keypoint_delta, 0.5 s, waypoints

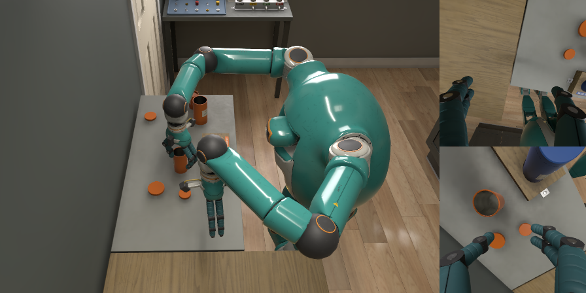R -122 986 918, 1 100 1, 84 0 -54, 61, tips 0 -40 145, 12 38 147, -12 38 147. L -10 891 640, 0 100 0, -17 0 98, 126, tips 0 75 145, 12 -74 147, -12 -74 147. Base. Camera 1119, 1 71 70, 100 -1 0

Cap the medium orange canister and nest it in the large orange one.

R509578448495500502502501497t500500500i500500500m500500500 L500500500 B500500500
